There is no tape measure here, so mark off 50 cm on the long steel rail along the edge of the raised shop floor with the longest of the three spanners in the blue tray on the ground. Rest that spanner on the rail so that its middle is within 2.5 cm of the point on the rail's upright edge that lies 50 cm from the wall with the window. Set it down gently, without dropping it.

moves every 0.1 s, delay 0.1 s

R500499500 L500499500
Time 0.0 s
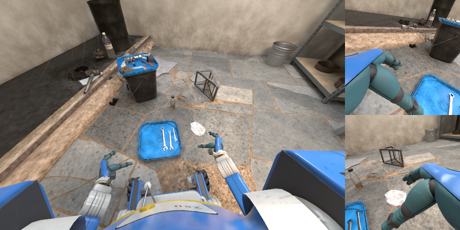C551 R548661332447563557569493572096t515488623i521606624m504606625e577622207 L432650301541562567587496451096t515512623i521394624m504394625e424610174 E494551

E498490
E492469
E486446
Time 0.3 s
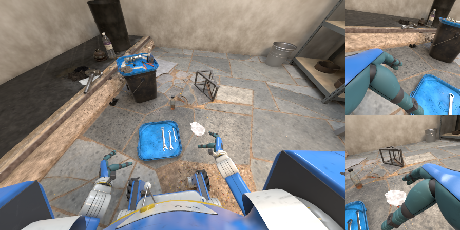C550 R548661332447563557569493572096t515488623i521606624m504606625e577622207 L432650300541562567587496451096t515512623i521394624m504394625e424610174 E494550

E484437
E487450
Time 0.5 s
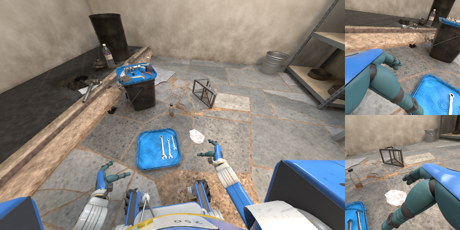C544 R545664332446563555567493574096t515488623i521606624m504606625e577625208 L430653297539562569588496453096t515512623i521394624m504394625e426613170 E492543

hold
hold
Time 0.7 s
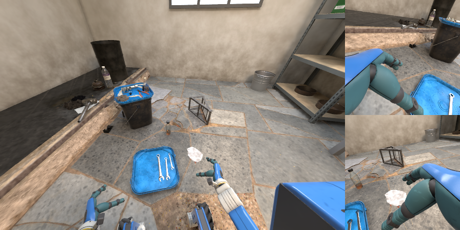C537 R542666332444563554565493576096t515488623i521606624m504606625e578627209 L428655294537562570590496456096t515512623i521394624m504394625e427615168 E490536

hold
hold
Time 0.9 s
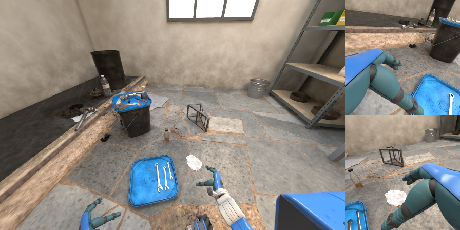C536 R541667332444563554564493576096t515488623i521606624m504606625e578628210 L428656294536562570590496456096t515512623i521394624m504394625e427616167 E490535

hold
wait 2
B500499495
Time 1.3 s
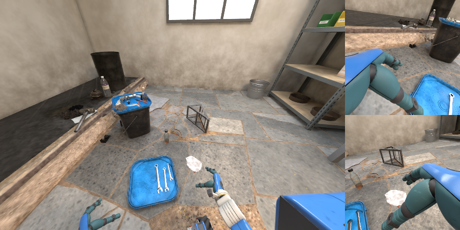C536 R541667332444563554564493576096t515488623i521606624m504606625e578628210 L428656294536562570590496456096t515512623i521394624m504394625e427616167 E490535

B500497485
B499495472
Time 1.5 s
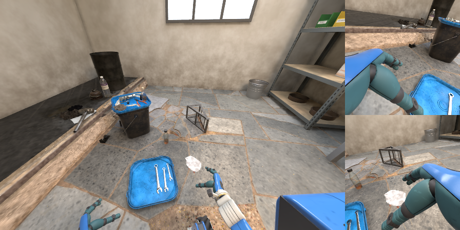C536 R542667332444563554564493576096t515488623i521606624m504606625e578628210 L428656294536562570590496456096t515512623i521394624m504394625e428616166 E490535

B499493460
B498491449
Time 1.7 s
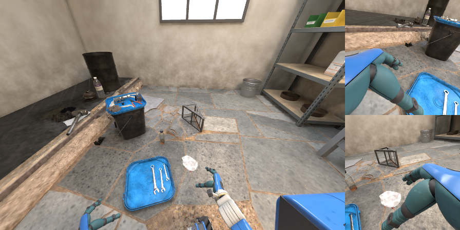C536 R542667332444563554564493576096t515488623i521606624m504606625e578628211 L428656294536562570590496456096t515512623i521394624m504394625e428616166 E490535

B498489438
B498488431
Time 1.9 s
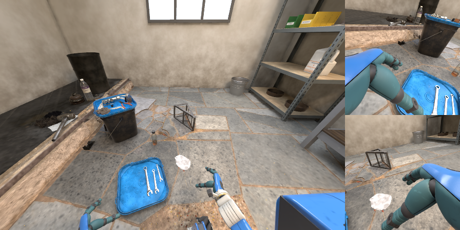C536 R541667332444563554564493576096t515488623i521606624m504606625e578628212 L428656294536562570590496456096t515512623i521394624m504394625e428616165 E490535

B498488425
B498487422
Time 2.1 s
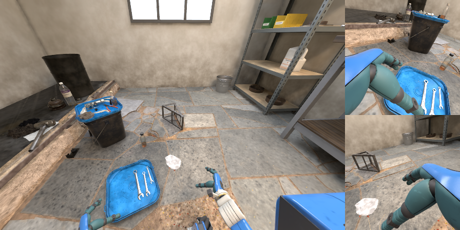C536 R541667332444563553564493576096t515488623i521606624m504606625e578628210 L428656294536562570590496456096t515512623i521394624m504394625e428616167 E490535

B497486420
B497486422
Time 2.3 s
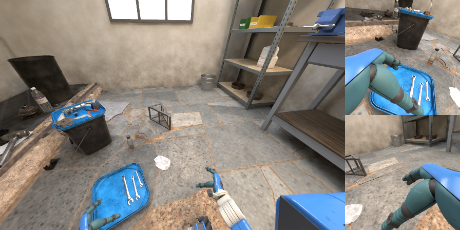C536 R541667332444563553564493576096t515488623i521606624m504606625e578628210 L428656294536562570590496456096t515512623i521394624m504394625e428616167 E490535

B497487424
B498488430
